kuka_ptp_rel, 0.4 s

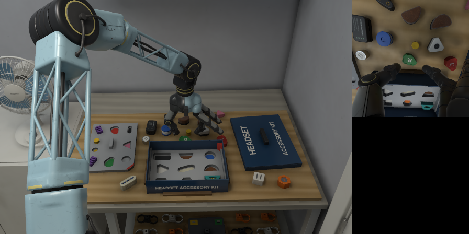R joints 5 49 -40 95 39 50 41, 662 -379 84, 0 0 -100, -21 -98 0, 55, tips 0 -37 176, 30 126 155, 0 41 178, -30 126 155. Torso joints 535. Base. Camera -302 -151 943, 77 -15 -63, -22 -98 -3

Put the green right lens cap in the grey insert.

PTP_REL {A1 0.01, A2 1.05, A3 0.15, A4 -0.04, A5 1.00, A6 -0.62, A7 -1.04}
GRIP(60.0)
